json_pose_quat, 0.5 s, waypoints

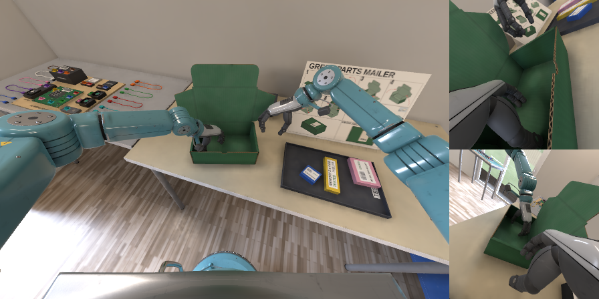R 567 -180 916, -12 5 -99, 31 95 1, 48, tips 15 16 124, 21 79 125, 4 79 125. L 570 49 817, 0 0 -100, -69 73 -1, 70, tips 15 -3 124, 21 -88 125, 4 -87 125. Base. Head 0 52. Camera 157 0 1319, 62 0 -79, 0 -100 0
{"right": {"position": [0.567, -0.180, 0.916], "rotation": [0.064, -0.154, -0.986, -0.016], "gripper": 0.048, "thumb": [0.015, 0.016, 0.124], "index": [0.021, 0.079, 0.125], "middle": [0.004, 0.079, 0.125]}, "left": {"position": [0.570, 0.049, 0.817], "rotation": [0.001, -0.369, 0.929, -0.003], "gripper": 0.070, "thumb": [0.015, -0.003, 0.124], "index": [0.021, -0.088, 0.125], "middle": [0.004, -0.087, 0.125]}, "base": [0.000, 0.000, 0.000], "head": [0.001, 0.905]}

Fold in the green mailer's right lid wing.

{"right": {"position": [0.608, -0.230, 0.910], "rotation": [0.184, -0.416, -0.875, -0.164], "gripper": 0.096, "thumb": [0.015, -0.012, 0.123], "index": [0.021, 0.105, 0.125], "middle": [0.004, 0.106, 0.125]}, "left": {"position": [0.568, 0.051, 0.805], "rotation": [-0.001, -0.369, 0.929, 0.001], "gripper": 0.067, "thumb": [0.016, -0.008, 0.125], "index": [0.021, -0.089, 0.126], "middle": [0.004, -0.091, 0.125]}}
